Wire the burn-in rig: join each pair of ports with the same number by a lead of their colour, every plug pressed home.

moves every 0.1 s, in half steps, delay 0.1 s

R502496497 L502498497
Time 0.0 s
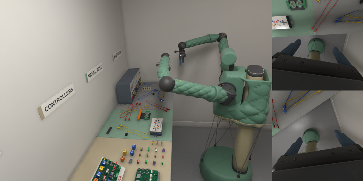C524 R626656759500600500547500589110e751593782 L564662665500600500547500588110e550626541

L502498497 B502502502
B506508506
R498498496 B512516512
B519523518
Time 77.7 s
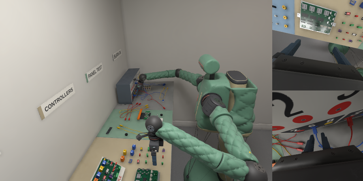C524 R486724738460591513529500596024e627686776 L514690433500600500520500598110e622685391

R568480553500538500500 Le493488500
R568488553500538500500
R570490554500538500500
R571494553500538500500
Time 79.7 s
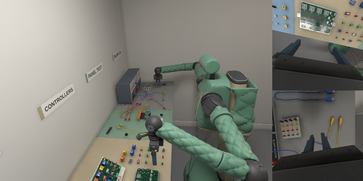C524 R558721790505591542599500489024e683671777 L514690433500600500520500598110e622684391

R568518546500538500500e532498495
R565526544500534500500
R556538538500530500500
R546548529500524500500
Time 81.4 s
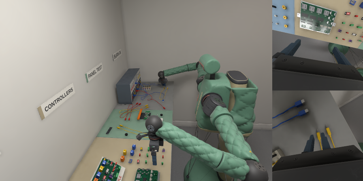C524 R577742803521591537587500451024e690670776 L514690433500600500520500598110e622684391

R503530499
R502524501
R500516500
R501510498
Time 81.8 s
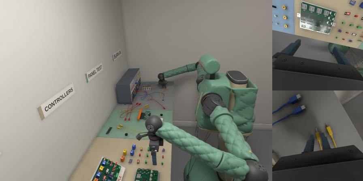C524 R577748803521591537586500450024e688671776 L514690433500600500520500598110e622684391

R503506499
R503502499
hold
R503498499500500500476
hold
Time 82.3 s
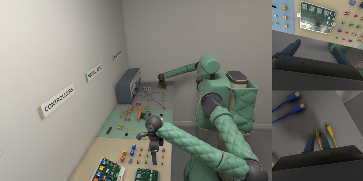C524 R577749803521591537586500450024e688671776 L514690433500600500520500598110e622684391

hold
hold
hold
hold
R501482498
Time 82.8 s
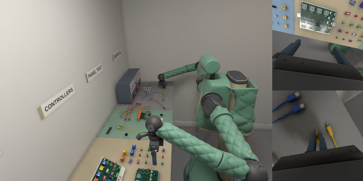C524 R577749803521591537586500450011e688671776 L514690433500600500520500598110e622684391

R501462498
R499436497500498500500
R496416495500492500500
R489408488500482500500
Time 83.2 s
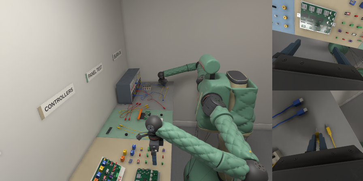C524 R576737802520591537588500452011e690669775 L514690433500600500520500598110e622684391

R482412483500472500500
R477424480500466500500
R477438477500464500500
R477446477500464500500e499510502
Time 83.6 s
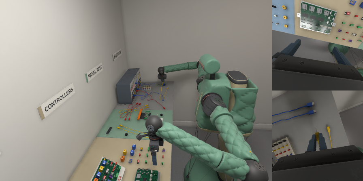C524 R572721798511591541596500473011e692668775 L514690433500600500520500598110e622684391

R474450478500462500500e494508501
R466458479500462500500
R460470480500462500500
R453478480500462500500
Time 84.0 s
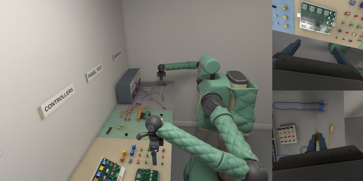C524 R564713794500591542600500501011e690669775 L514690433500600500520500598110e622684391

R447484481500462500500
R442492482500462500500
R441498484499462502500
R440498486499462502500
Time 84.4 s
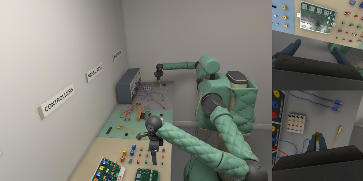C524 R552711790488591540596499529011e684671777 L514690433500600500520500598110e622684391

R438496485502462501500
R441496484502462501500
R441498484499462502500
R440500486499462502500
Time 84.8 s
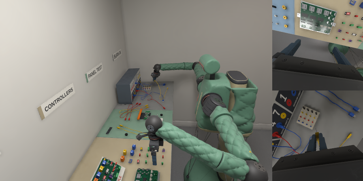C524 R539711787477591535584500555011e677673778 L514690433500600500520500598110e622685391

R441502487500462500500
R444506494500462500500
R447510500500462500500
R451516508502462501500
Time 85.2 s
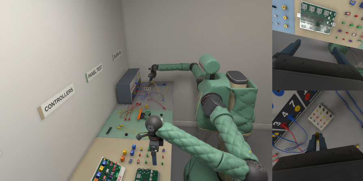C524 R526713786469591528565500576011e669676779 L514690433500600500520500598110e622685391

R454522515501462503500
R458526522499464502500
R457530524500462500500
R455534523500464500500e459510504
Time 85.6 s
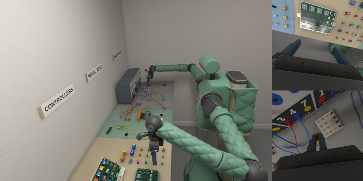C524 R516719790462591517541500591011e663678780 L514690433500600500520500598110e622685391

R455536523500466500500
R452538521502472501500
R454544517502480501500
R461540512
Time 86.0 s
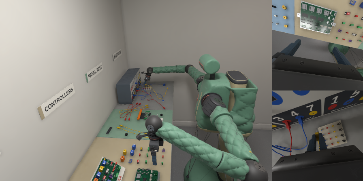C524 R506728794459591509522500598011e654681780 L514690433500600500520500598110e622685391

R470536509500496500500
R478524504
R488514504
R494504501
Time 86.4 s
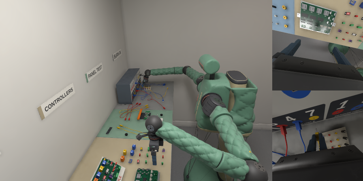C524 R500734796459591509520500598011e649684780 L514690433500600500520500598110e622685391

hold
hold
R503498499
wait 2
R493496503
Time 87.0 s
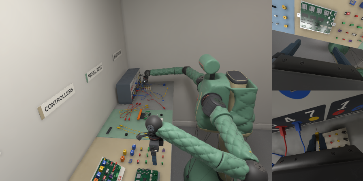C524 R500735796459591509520500598011e649684780 L514690433500600500520500598110e622685391

R483496503
R475498505
R471498507
R478496504
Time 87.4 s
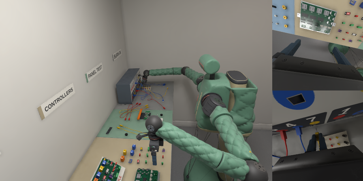C524 R495735797459591508520500598011e643685779 L514690433500600500520500598110e622685391

R488496504
R492494502
R492496502
R492496502
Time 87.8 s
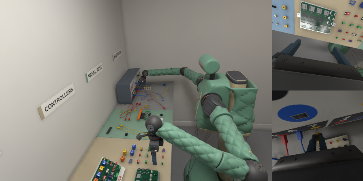C524 R492735797459591509520500598011e641686779 L514690433500600500520500598110e622685391

R492498502
hold
R499498502
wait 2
R491498503501500503500
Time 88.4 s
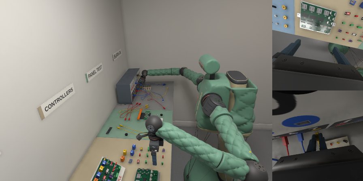C524 R491734797459591508520500598011e639686779 L514690433500600500520500598110e622685391

R482500505
R479500505501500506500
R477502506502500508500
R479502505502502508500
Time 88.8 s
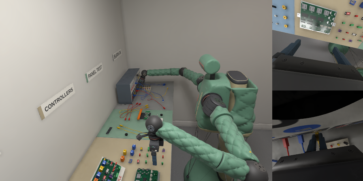C524 R489735798457590508520500598011e637687778 L514690433500600500520500598110e622684391

hold
R495500504502500504500
R503498502501500498500e496496499
R504498501e496496499
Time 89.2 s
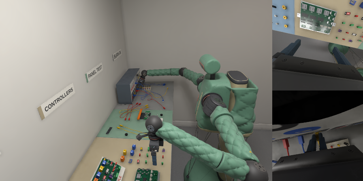C524 R489735798458590508520500598011e637687778 L514690433500600500520500598110e622684391

R503498499e496498499
hold
hold
R503498499500500500513
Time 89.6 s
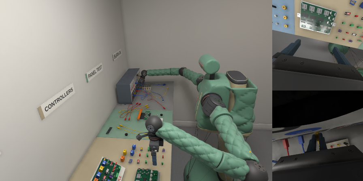C524 R489735798458590509520500598011e637686778 L514690433500600500520500598110e622685391

hold
R503498499
hold
R503494499
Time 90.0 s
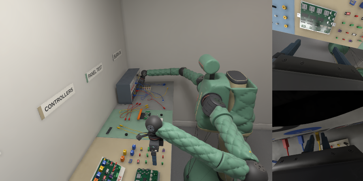C524 R489735798458591509520500598024e638686778 L514690433500600500520500598110e622685391

R508482498
R516468494
R530452484500494500500
R542444470500486500500 L503498499
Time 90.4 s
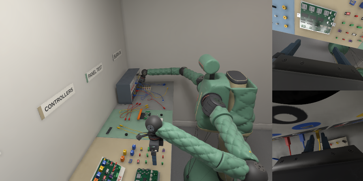C524 R492729796458591508519500598024e641684779 L514690433500600500520500598110e622685391

R551450453500476500500
R554464438500468500500
R557476430498464499500
R556484427498462499500
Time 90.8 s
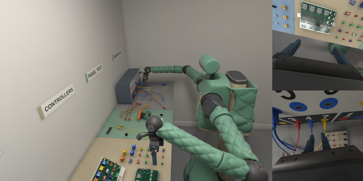C524 R503721784458591500498499600024e652681780 L514690433500600500520500598110e622685391

R555490426498460499500
R555494426498460499500
R558496425500460500500
R556498427499460502500
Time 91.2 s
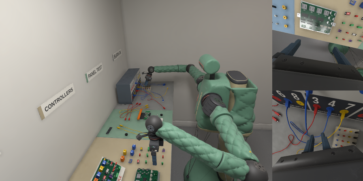C524 R514720769460591488470499595024e663678780 L514690433500600500520500598110e622685391

R559498424498460499500
R559500424498460499500
R558500425498460499500
R558498428498460499500
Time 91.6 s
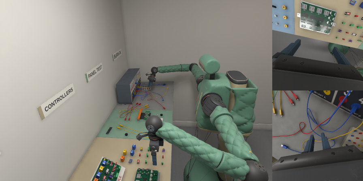C524 R526720753465591477444499583024e671676779 L514690433500600500520500598110e622684391

R558498428498462499500
R558498428500462500500
R559498427500460500500
R559500427498460499500
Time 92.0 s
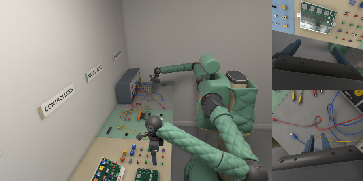C524 R538720738473591468423499563024e677673778 L514690433500600500520500598110e622684391

R557504430498462499500
R560510429500460500500
R558516433500462500500
R558522433498460499500
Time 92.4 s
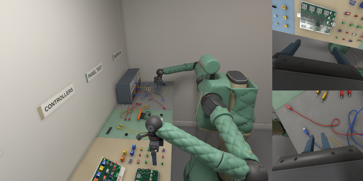C524 R550722723483591462408499539024e681672778 L514690433500600500520500598110e622684391

R553534439498464499500
R544544450500470500500
R531552465500480500500
R517554482498490499500
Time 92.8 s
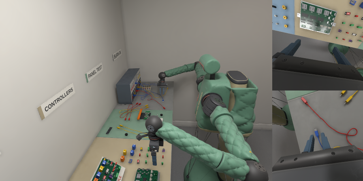C524 R559732712492591459402500518024e682672777 L514690433500600500520500598110e622684391

R507538497
R504524501
R502510501
hold
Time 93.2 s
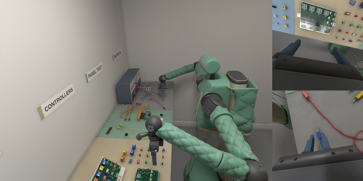C524 R560738711493591458401500517024e681672778 L514690433500600500520500598110e622684391

hold
hold
R503510499500498500500
R503522499500496500500
R503530499500496500500
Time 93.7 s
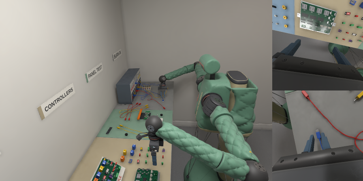C524 R560740711494591458401500516024e680673778 L514690433500600500520500598110e622684391

R502530501500496500500
R502528501
R502524501
R503518499
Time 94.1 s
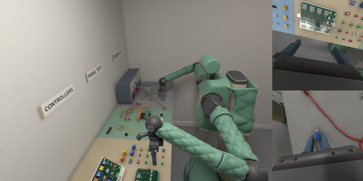C524 R560747711495591458401501514024e679674778 L514690433500600500520500598110e622684391

R503512499
R502506501
R502502501
R502500501
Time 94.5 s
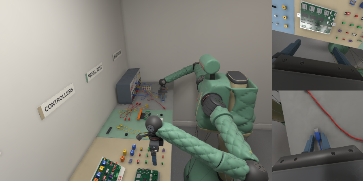C524 R560749711495591458401501514024e678674778 L514690433500600500520500598110e622684391

R502500501502500501476
hold
hold
hold
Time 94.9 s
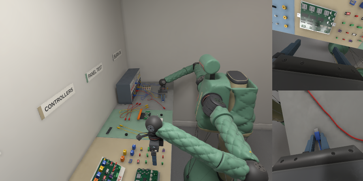C524 R560749711494591459401500514015e678674778 L514690433500600500520500598110e622684391

hold
hold
R502480501
R502460501
R501434503499502502500
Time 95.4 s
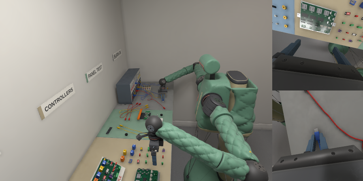C524 R560745711494591459401500514015e679674778 L514690433500600500520500598110e622684391

R498414506498508499500
R490402515500516500500e508498498
R484400523500522500500e508502498 Le496496502
R480404530500530500500
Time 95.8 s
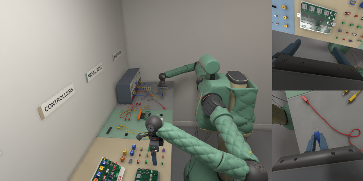C524 R558727714490591459403500523015e682672777 L514690433500600500520500598110e622685391

R476402539500538500500
R475410541500540500500
R476416539499540502500
R473420544499540502500
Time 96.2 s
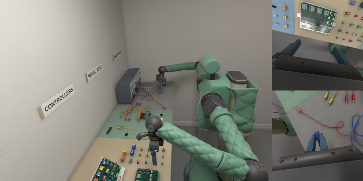C524 R552707722479591464414500550015e684671777 L514690433500600500520500598110e622684391

R471430550500540500500
R465446559500540500500
R460464567500540500500
R453480577500538500500
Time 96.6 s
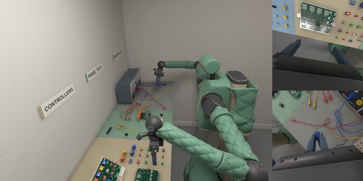C524 R545696734470591471432500573015e682671777 L514690433500600500520500598110e622684391

R450492582502538501500
R449498586502540501500
R452498586502540501500
R451498587500540500500
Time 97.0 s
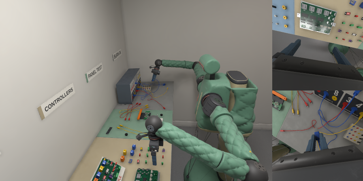C524 R534695752463591481455500589015e676672778 L514690433500600500520500598110e622684391

R452500586500540500500
R452500586502540501500
R449500586502540501500
R450502585502538501500
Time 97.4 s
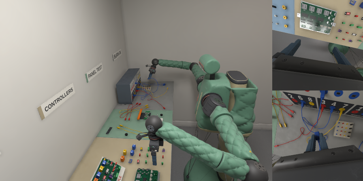C524 R523695770459591492483501599015e668675779 L514690433500600500520500598110e622684391

R453504584503538499500e447508503 Le493498500
R452508586502538501500
R452514578502536501500
R450526563502528501500
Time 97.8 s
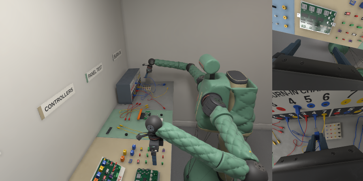C524 R512697788459591504510501599015e658677780 L514690433500600500520500598110e622684391

R451534547503520499500
R458538530503512499500
R466536515
R477526506
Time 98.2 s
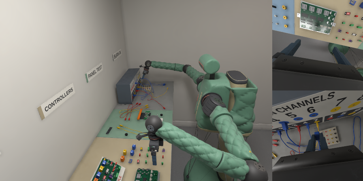C524 R503705796460591509520500598015e649680780 L514690433500600500520500598110e622685391

R487516501
R494508501
R500500500
hold
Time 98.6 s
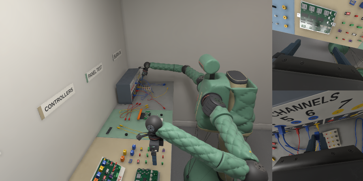C524 R501708796459591509520500598015e647681780 L514690433500600500520500598110e622685391

hold
R492498502
R482498502
R473498504
R471496504e462500496
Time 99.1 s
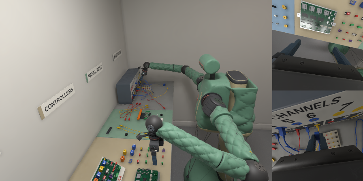C524 R498708796460591509520500598015e643682779 L514690433500600500520500598110e622685391

R478496504
R486494503
R492496502
R492496502
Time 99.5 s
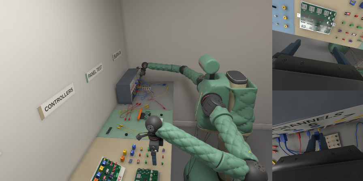C524 R493708797460591509520500598015e639681779 L514690433500600500520500598110e622685391

R492496502
R494496501
R497498501
hold
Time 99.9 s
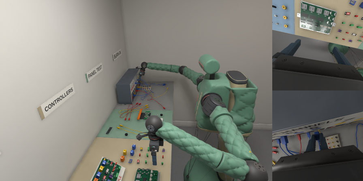C524 R492708797460591509520500598015e637681779 L514690433500600500520500598110e622685391

hold
R492498502501500503500
R482500505499500504500
R478502504501500506500
R478502504502500508500
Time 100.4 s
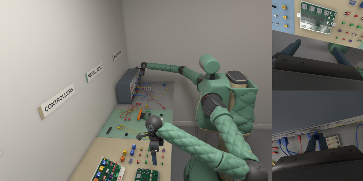C524 R490708798459591508520500598015e635682778 L514690433500600500520500598110e622685391

R483502503
R487502505
R495500504501500503500
R503498502501500498500
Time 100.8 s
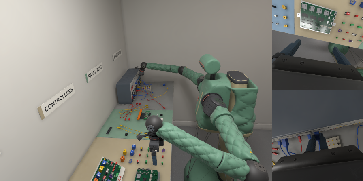C524 R489708798458591508520500598015e635682778 L514690433500600500520500598110e622684391

R504498501
hold
hold
hold
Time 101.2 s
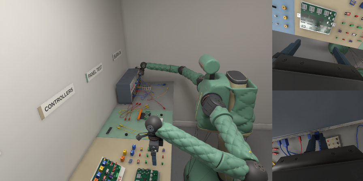C524 R489708798459591509520500598015e635682778 L514690433500600500520500598110e622685391

R503498499500500500510
R503498499500500500509
hold
hold
